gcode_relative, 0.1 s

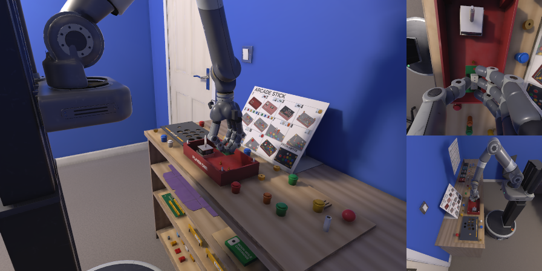R 510 -21 111, 5 0 -100, 100 -4 5, 11, tips 0 -18 175, 30 11 176, 0 17 178, -30 11 176. Base. Camera -5 -688 477, 49 79 -36, 85 -53 1

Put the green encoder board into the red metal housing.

G91 G1 X0.0 Y0.1 Z-7.8 A0.2 B-0.4 C-0.2 S0.0
